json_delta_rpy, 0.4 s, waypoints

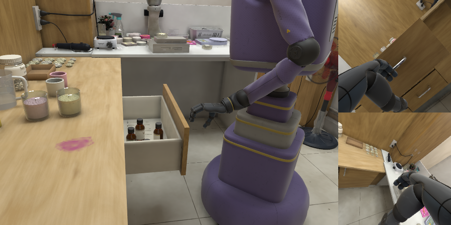R 406 77 550, 0 0 -100, 100 0 0, 83, tips 17 -11 104, 26 92 107, 7 92 107. L 196 370 71, 36 35 -87, -61 -61 -50, 54, tips 16 -5 106, 26 -75 107, 7 -75 107. Camera -223 1226 544, 50 -76 -42, -82 -57 4

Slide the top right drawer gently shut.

{"right": {"position": {"x": 0.0, "y": 0.1, "z": 0.0}}, "left": {"position": {"x": 18.2, "y": 19.4, "z": 1.1}, "rotation": {"roll": -0.1, "pitch": 0.1, "yaw": 0.0}, "thumb": {"thumb_x": 0.1, "thumb_y": -0.1, "thumb_z": 0.0}, "index": {"index_x": 0.0, "index_y": -0.1, "index_z": 0.0}, "middle": {"middle_x": 0.0, "middle_y": -0.5, "middle_z": 0.0}}}
